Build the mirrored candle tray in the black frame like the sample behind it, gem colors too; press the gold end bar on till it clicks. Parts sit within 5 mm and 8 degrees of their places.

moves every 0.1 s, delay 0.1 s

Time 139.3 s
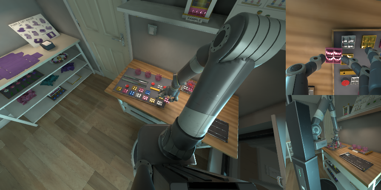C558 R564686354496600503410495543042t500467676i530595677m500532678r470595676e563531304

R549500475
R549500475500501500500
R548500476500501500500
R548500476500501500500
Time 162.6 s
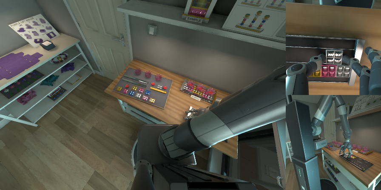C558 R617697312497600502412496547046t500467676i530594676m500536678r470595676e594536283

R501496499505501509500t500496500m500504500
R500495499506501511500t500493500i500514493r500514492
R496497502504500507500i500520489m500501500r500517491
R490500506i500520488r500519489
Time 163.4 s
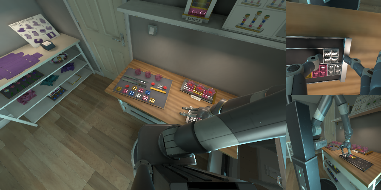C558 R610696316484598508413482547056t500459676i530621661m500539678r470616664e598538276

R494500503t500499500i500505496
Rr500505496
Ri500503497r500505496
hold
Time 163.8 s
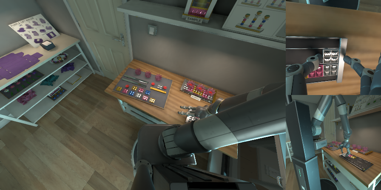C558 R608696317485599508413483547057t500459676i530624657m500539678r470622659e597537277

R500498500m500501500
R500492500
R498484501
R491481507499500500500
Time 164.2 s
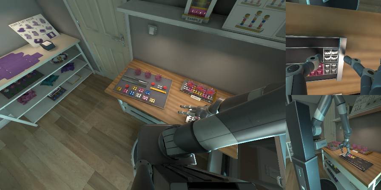C558 R608692317485599509413483547057t500459676i530625657m500539678r470625657e594535275

R483482514499499499500
R474486523499498498500
R466490528499498498500
R461495530499498498500
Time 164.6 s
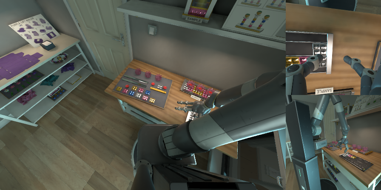C558 R597685326488599507412486545057t500459676i530625657m500539678r470625657e583530280

R460498530499499498500
R459499529499499498500
R457500527499498498500
R456500526499498499500
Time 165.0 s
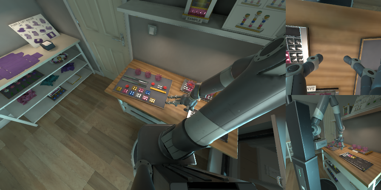C558 R579685339492600504411491544057t500459676i530625657m500539678r470625657e574529291

R456500525499498499500
R455500523500498498500
R454500522500498498500
R453500521499498498500
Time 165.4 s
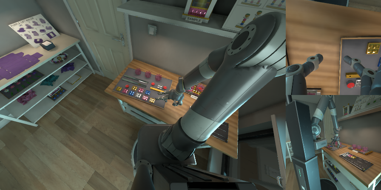C558 R558685349495600503409494541057t500459676i530625657m500539678r470625657e563529300

R454500520499498498500
R453500519
R453500516500498499500
R459501513499498498500
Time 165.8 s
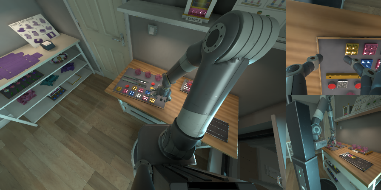C558 R537685357498600501408498539057t500459676i530625657m500539678r470625657e552531308

R465504510
R476507507500499499500
R487509504
R495506501
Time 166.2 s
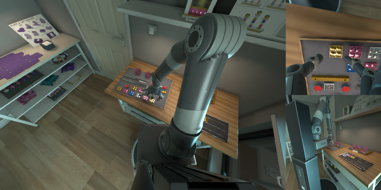C558 R526688361500600500407500538058t500459676i530625657m500540678r470625657e546534314

R499502500
hold
hold
R500506500
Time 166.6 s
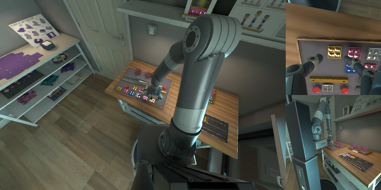C558 R526688361500600500407500538058t500459676i530625657m500540678r470625657e545534315

R500512500500499500500
R499516501
R499518500500499500500
R500515500
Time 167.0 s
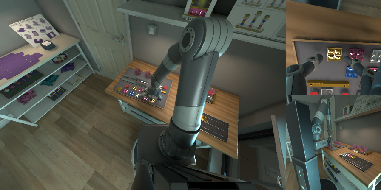C558 R525695361500600500407500536058t500459676i530625657m500540678r470625657e544538320

R501510500
R500505500
hold
hold
Rt500505500m500495500
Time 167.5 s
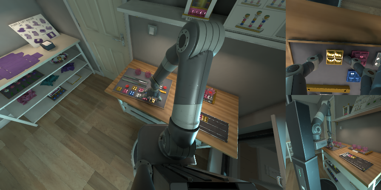C558 R526698361500600500407500536057t500458676i530625657m500539678r470625657e544539323

R500500500
hold
Rt500505500m500495500
Rt500505500m500495500
Rt500505500m500495500
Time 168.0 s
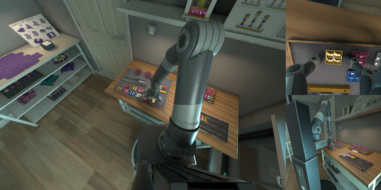C558 R526698361500600500407500536047t500463676i530625657m500534678r470625657e544539322

Rt500505500m500499500
Rt500504499i500499501m500494499r500498501
Rt500508498i500493506m500487497r500494505
Rt500511497m500481495r500493506
R500496500i500492506r500492506
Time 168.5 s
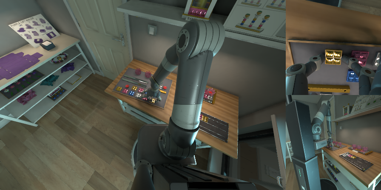C558 R526698361500600500407500536042t500466676i530620661m500531678r470620661e544539322

R500488500t500513497i500492506m500481495r500492506
R505482498i500492506m500482495r500492506
R514480495500501501500i500492505r500492505
R527483491i500492505r500492505
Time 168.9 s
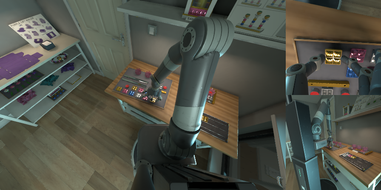C558 R529691360500600500407499537042t500466676i530610668m500531678r470610668e547535316

R538488488i500492505r500492505
R545492485500501501500i500492505r500492505
R548496484i500492504r500492504
R549498483500501501500
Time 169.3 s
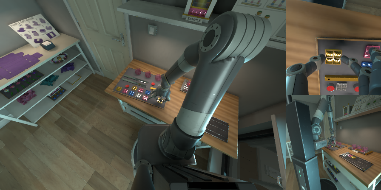C558 R547687354498600501407498538042t500466676i530600674m500531678r470600674e557531307

R549499483500502500500i500496502r500496502
R549500482500502500500i500496502r500497501
R548500482
R548500482500501500500
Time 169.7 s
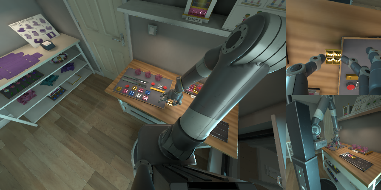C558 R569687346497600501408497539042t500466676i530595676m500531678r470595676e568530300

R548500481500501500500
R548500480500501500500
R548500480500502500500
R548500480500502500500
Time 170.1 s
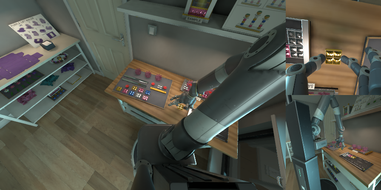C558 R591687337496600502409495541042t500466676i530595677m500531678r470595676e578531292

R547500480500501500500
R547500479500501500500
R547500479500501500500
R547500478500501501500
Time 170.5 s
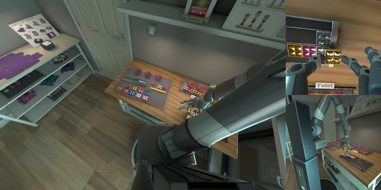C558 R612687328495600502410494542042t500466676i530595677m500531678r470595676e587533285

R547499478500502500500
R546500477500502500500
R546500477
R545500477500501500500
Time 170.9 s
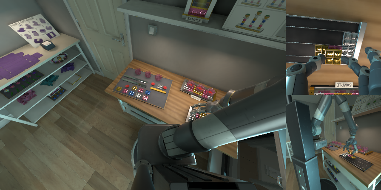C558 R633687318493600503411493544042t500466676i530595677m500531678r470595676e597537277

R545500476
R540501478501501500500
R534504481
R524508487500501500500
